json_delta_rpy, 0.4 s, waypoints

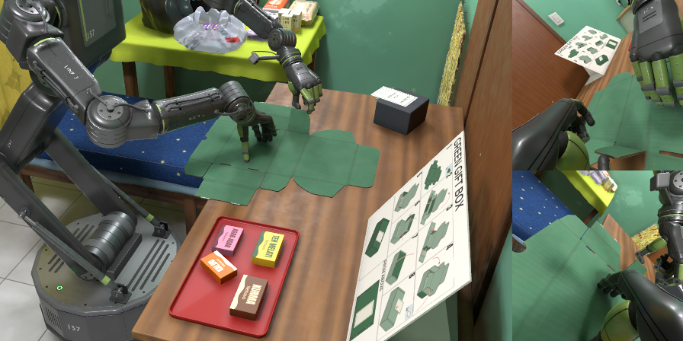R 530 -26 815, 15 0 -99, 9 100 1, 92, tips 14 -7 124, 20 101 125, 4 99 125, -13 100 122, -28 99 105. L 636 120 862, 27 -18 -95, -58 75 -31, 31, tips 18 -15 107, 16 -80 110, 6 -43 75, -10 -40 66, -21 -39 59. Base. Camera 872 -1246 1615, -22 79 -57, 96 28 2

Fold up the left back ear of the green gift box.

{"right": {"position": {"x": -2.3, "y": -4.8, "z": -15.3}, "rotation": {"roll": -1.0, "pitch": 0.7, "yaw": 0.1}, "grip": 0.92, "thumb": {"thumb_x": 1.2, "thumb_y": 2.3, "thumb_z": 0.4}, "index": {"index_x": 1.0, "index_y": -2.1, "index_z": 0.0}, "middle": {"middle_x": 0.2, "middle_y": -0.3, "middle_z": 0.2}, "ring": {"ring_x": 0.1, "ring_y": -0.5, "ring_z": -0.2}, "little": {"little_x": -0.2, "little_y": 1.6, "little_z": -0.3}}, "left": {"position": {"x": 0.1, "y": -44.9, "z": 5.4}, "rotation": {"roll": -0.5, "pitch": -0.4, "yaw": 0.1}, "grip": 0.32, "thumb": {"thumb_x": 0.3, "thumb_y": -0.1, "thumb_z": 1.4}, "index": {"index_x": 0.0, "index_y": 0.7, "index_z": 0.4}, "middle": {"middle_x": 0.0, "middle_y": -0.2, "middle_z": -0.9}, "ring": {"ring_x": -0.1, "ring_y": 0.1, "ring_z": 0.0}, "little": {"little_x": 0.3, "little_y": 0.0, "little_z": 0.0}}, "base": {"forward": 0.8, "left": 0.0, "turn_left": 0.0}}
